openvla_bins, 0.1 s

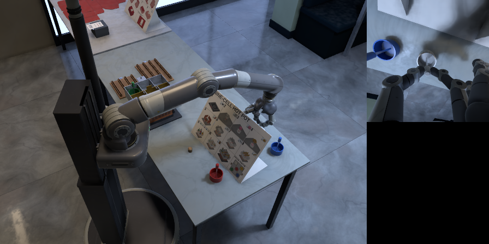R 423 1 1772, -2 67 74, -75 -51 43, 11, tips 0 -19 175, 30 110 168, 0 14 177, -30 111 168. Base. Camera 2199, 0 -69 -73

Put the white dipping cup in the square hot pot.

128 123 123 128 128 128 0 128 128 128 128 126 130 128 128 128 128 126 129 128 128 128
